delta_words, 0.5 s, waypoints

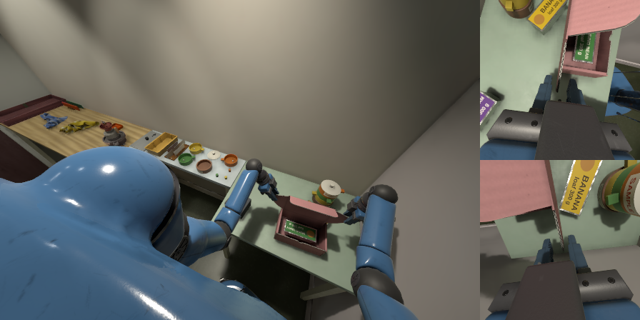R 503 725 323, -6 100 6, 35 -3 94, 30. L 182 728 446, 53 83 -17, -36 4 -93, 30. Base. Camera 919, 0 72 70, 100 0 0

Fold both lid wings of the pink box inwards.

R left 1 down 3 away 1 L right 0 B500500500
